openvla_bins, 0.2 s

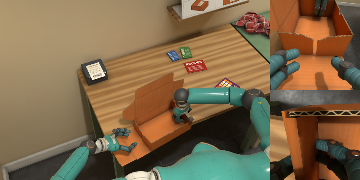R 238 139 1619, 13 48 87, -82 54 -17, 4, tips 0 -13 145, 12 8 145, -12 7 145. L -21 229 1496, 76 -7 64, 52 65 -55, 49, tips 0 34 145, 12 -32 146, -12 -32 146. Base. Camera 1364, -2 -64 -77

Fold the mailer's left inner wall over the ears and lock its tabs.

128 128 128 128 128 128 0 128 128 128 128 128 128 128 128 128 127 128 128 128 128 128 121 128 128 128 128 128 128 128 128 128 128 128 128
